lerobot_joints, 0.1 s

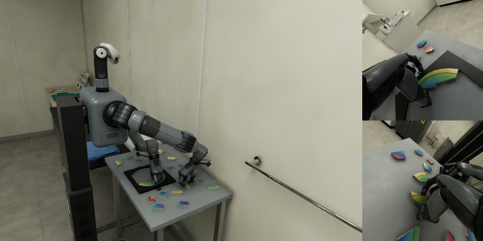R joints 56 40 -82 78 101 -88 -133, 455 -183 6, 0 0 -100, -100 4 0, 12, tips 17 26 108, 26 65 109, 6 44 72, -13 41 64. L joints 35 34 -86 114 39 -44 -5, 293 -96 22, 0 0 -100, 9 100 0, 31, tips 17 -13 109, 27 -77 110, 6 -43 68, -13 -41 61. Torso joints 804. Base. Camera -240 -1180 854, 51 79 -34, 85 -53 4
{"right_j1.pos": 56.1, "right_j2.pos": 40.3, "right_j3.pos": -82.5, "right_j4.pos": 77.8, "right_j5.pos": 100.7, "right_j6.pos": -87.7, "right_j7.pos": -133.0, "right_grip.pos": 13, "right_thumb_x.pos": 16.7, "right_thumb_y.pos": 25.7, "right_thumb_z.pos": 107.6, "right_index_x.pos": 25.6, "right_index_y.pos": 65.1, "right_index_z.pos": 109.1, "right_middle_x.pos": 5.6, "right_middle_y.pos": 43.6, "right_middle_z.pos": 72.3, "right_ring_x.pos": -13.2, "right_ring_y.pos": 40.5, "right_ring_z.pos": 63.6, "left_j1.pos": 35.4, "left_j2.pos": 33.7, "left_j3.pos": -86.1, "left_j4.pos": 114.3, "left_j5.pos": 39.5, "left_j6.pos": -44.2, "left_j7.pos": -5.4, "left_grip.pos": 32, "left_thumb_x.pos": 17.2, "left_thumb_y.pos": -12.5, "left_thumb_z.pos": 109.1, "left_index_x.pos": 26.7, "left_index_y.pos": -76.9, "left_index_z.pos": 109.6, "left_middle_x.pos": 5.6, "left_middle_y.pos": -43.4, "left_middle_z.pos": 68.4, "left_ring_x.pos": -13.3, "left_ring_y.pos": -41.1, "left_ring_z.pos": 61.5, "t1.pos": 804.2, "forward.pos": 0.0, "left.pos": 0.0, "turn_left.pos": 0.0}

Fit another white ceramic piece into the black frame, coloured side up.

{"right_j1.pos": 56.1, "right_j2.pos": 40.2, "right_j3.pos": -82.5, "right_j4.pos": 77.7, "right_j5.pos": 100.7, "right_j6.pos": -87.7, "right_j7.pos": -133.0, "right_grip.pos": 0, "right_thumb_x.pos": 19.7, "right_thumb_y.pos": 44.7, "right_thumb_z.pos": 99.6, "right_index_x.pos": 24.6, "right_index_y.pos": 47.1, "right_index_z.pos": 99.1, "right_middle_x.pos": 5.6, "right_middle_y.pos": 43.6, "right_middle_z.pos": 69.3, "right_ring_x.pos": -13.2, "right_ring_y.pos": 40.5, "right_ring_z.pos": 61.5, "left_j1.pos": 34.1, "left_j2.pos": 36.8, "left_j3.pos": -84.1, "left_j4.pos": 117.2, "left_j5.pos": 37.9, "left_j6.pos": -45.0, "left_j7.pos": -2.6, "left_grip.pos": 31, "left_thumb_x.pos": 17.2, "left_thumb_y.pos": -14.2, "left_thumb_z.pos": 108.2, "left_index_x.pos": 27.0, "left_index_y.pos": -77.9, "left_index_z.pos": 109.6, "left_middle_x.pos": 5.6, "left_middle_y.pos": -44.0, "left_middle_z.pos": 73.8, "left_ring_x.pos": -13.3, "left_ring_y.pos": -40.7, "left_ring_z.pos": 65.9, "t1.pos": 804.1, "forward.pos": 0.0, "left.pos": 0.0, "turn_left.pos": 0.0}
